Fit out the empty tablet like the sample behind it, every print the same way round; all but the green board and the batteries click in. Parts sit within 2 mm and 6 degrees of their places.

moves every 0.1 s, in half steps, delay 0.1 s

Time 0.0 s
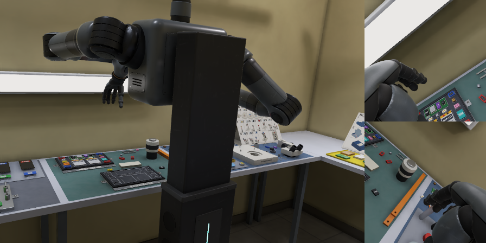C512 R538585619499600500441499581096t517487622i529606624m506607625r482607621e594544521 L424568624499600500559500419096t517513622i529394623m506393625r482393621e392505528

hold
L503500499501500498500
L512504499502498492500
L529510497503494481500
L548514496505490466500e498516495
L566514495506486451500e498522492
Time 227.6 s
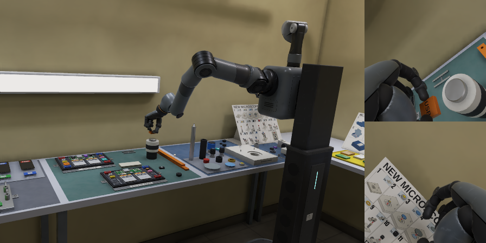C512 R649569797500600500428500570016t517524608i526569609m506544575r487540567e707574722 L465612657484598487575503434011t517473608i525437609m506455564r487458557e524512581

L478522443500462500500
L481522442499462502500
L481520442499462502500
L480522444500464500500
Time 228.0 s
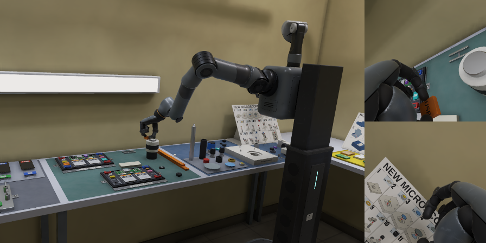C512 R649569797500600500428500570016t517524608i526569609m506544575r487540567e707574722 L461616644488598483591504458011t517473608i525437609m506455564r487458557e524513581

L478522443500464500500
L479522441498462499500
L479520441498462499500
L479520441500462500500
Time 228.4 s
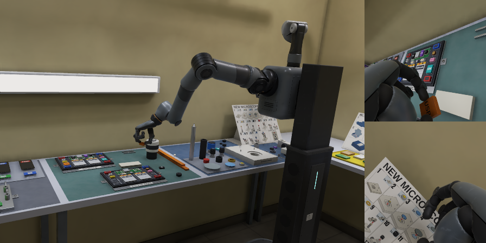C512 R649569797500600500428500570016t517524608i526569609m506544575r487540567e707574722 L457621631494598480599503485011t517473608i525437609m506455564r487458557e523514581

L478520440500462500500
L478518439500464500500
L478516439500464500500t500494497r500499500
L478514439499462502500
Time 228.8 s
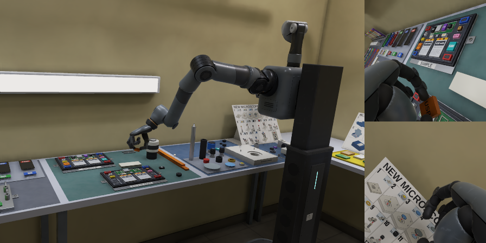C512 R649569797500600500428500570016t517524608i526569609m506544575r487540567e707574722 L452625618500598480599503513011t517473608i525437609m506455564r487458557e523517582

L477512438499462502500
L477510438498462499500
L479508437498462499500
L479508437500464500500
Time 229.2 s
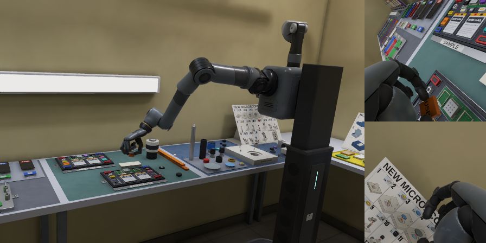C512 R649569797500600500428500570016t517524608i526569609m506544575r487540567e707574722 L448628604505598480591503541010t516473608i525437609m506455564r486457557e522520583

L478510436500464500500
L476516435500462500500
L476524435500462500500
L477538438500468500500
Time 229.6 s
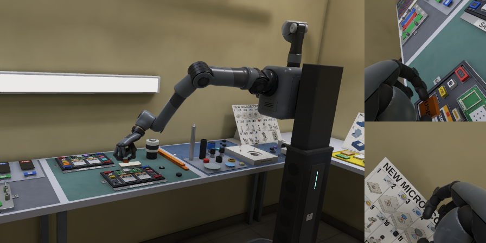C512 R649569797500600500428500570016t517524608i526569609m506544575r487540567e707574722 L443631590511598483576503565010t516473608i525437609m506455564r486457557e520525585

L480548444499472502500
L486546458497480501500
L491534475498490499500
L495518488500496500500
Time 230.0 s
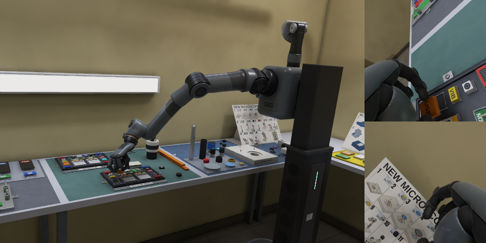C512 R649569797500600500428500570016t517524608i526569609m506544575r487540567e707574722 L440641581514598484565503576010t516473608i525437609m506455564r486457557e519537589

hold
L502500501499500502500
hold
hold
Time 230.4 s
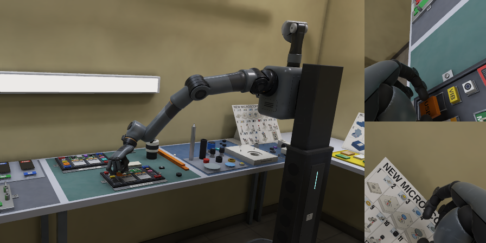C512 R649569797500600500428500570016t517524608i526569609m506544575r487540567e707574722 L440641580513598484565504576010t516473608i525437609m506455564r486457557e519537590

L486514488505510491500
L477526479508516484500
L483524482506512489500e502532522
L493514492
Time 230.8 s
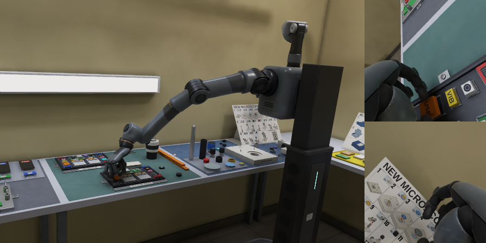C512 R649569797500600500428500570016t517524608i526569609m506544575r487540567e707574722 L437645577519597487570496571010t516473608i525437609m506455564r486457557e519543593

L499506497
L503504499
hold
hold
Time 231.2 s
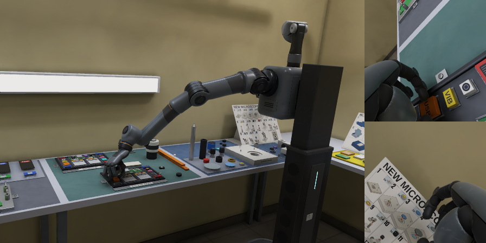C512 R649569797500600500428500570016t517524608i526569609m506544575r487540567e707574723 L437646577519597486571496571010t516473608i525437609m506455564r486457557e519545594

hold
Lt501497499i500504498
Lt500499500i500501500
Lt500501500i500499500
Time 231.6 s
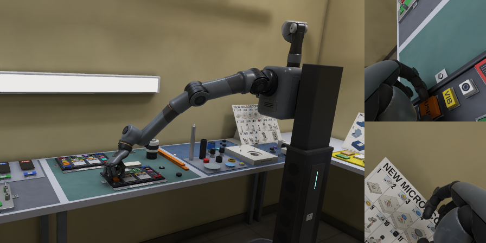C512 R649569797500600500428500570016t517524608i526569609m506544575r487540567e707574723 L437646577519597486571496571011t517473608i525437609m506455564r486457557e519545594

Lt500502500i500498500
Lt500503500i500497500
Lt500504500i500494500m500501502r500501502
Lt500502500m500501505r500501505
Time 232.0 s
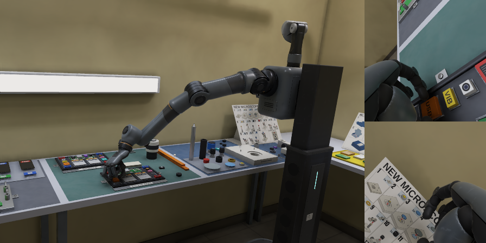C512 R649569797500600500428500570016t517524608i526569609m506544575r487540567e707574723 L437646577519597486571496571015t516476608i526433609m506455564r486457557e519545594

Lm500500506r500501505
Lm500500506r500501505
hold
Lr500501502
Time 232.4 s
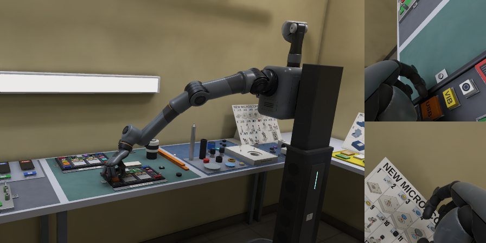C512 R649569797500600500428500570016t517524608i526569609m506544575r487540567e707574723 L437646577519597486571496571017t516477608i526430609m506456572r487459564e519545594

hold
hold
L505486503500502500500
L512472511500506500500
L524462527502514501500t501500500m500500502r500500501
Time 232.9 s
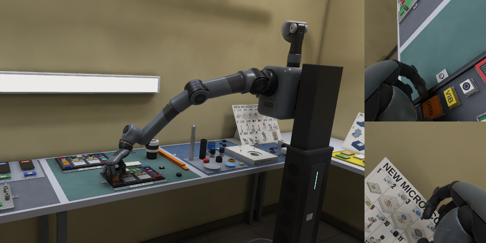C512 R648569797500600500428500570016t517524608i526569609m506544575r487540567e707574723 L438644578519597486572496569017t516477608i526430609m506456572r487460564e519540591

L539460546502520501500t501497499i500503499m500500503r500500503
L553458562502526501500t501498499r500500502
L561460576504530502500t501496498i500504498m500500499r500500499
L562462583504534500500t500501500i500500501m500500501r500500501
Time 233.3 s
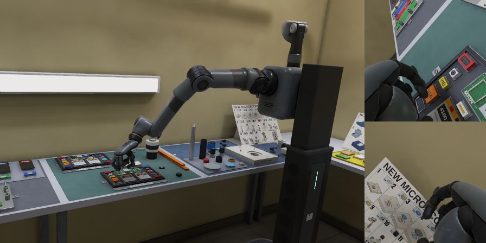C512 R649569797500600500428500570016t517524608i526569609m506544575r487540567e707574723 L448635590514598484584497554013t517475607i526433608m506456574r487460566e521523583

L561468585503534499500t500499500i500502500m500501500r500500499
L561472585503534499500t500500501i500500501m500500501r500500501
L561474585505534498500t500499500i500502499
L560474587505534498500i500499500
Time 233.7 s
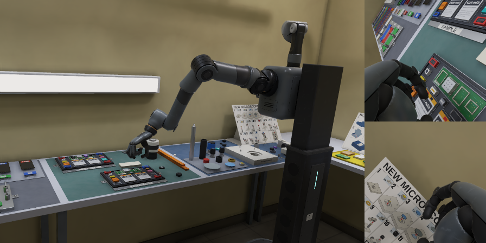C512 R649569797500600500428500570016t517524608i526569609m506544575r487540567e707574723 L461628609510598483595496531012t518474607i526434609m506456575r487460566e524514579

L559476588503536499500
L559480588503536499500
L558482590504536497500
L557484589504534497500
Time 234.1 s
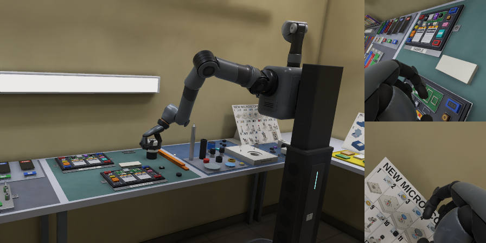C512 R649569797500600500428500570016t517524608i526569609m506544575r487540567e707574723 L474624628506598483600495505012t518474607i526434609m506456575r487460567e525511579

L556484591504534500500
L556486591504536500500
L554490590503536499500
L553492592504536497500
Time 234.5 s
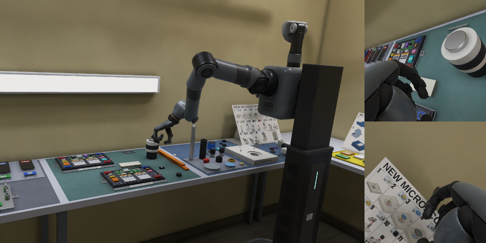C512 R649569797500600500428500570016t517524608i526569609m506544575r487540567e707574723 L485620648501599484597495478012t518474607i526434609m506456575r487460567e524514581

L552492594504536497500e484524526
L551494595503536499500
L551496595503536499500
L552500594504536497500
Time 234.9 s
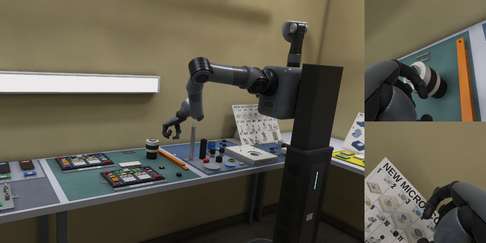C512 R649569797500600500428500570016t517524608i526569609m506544575r487540567e707574722 L496619669499599486588495452012t518474607i526433609m506456575r487460567e520521587

L552500594504538497500
L553502592503538499500
L553504592503536499500
L553508592504536497500e489538555
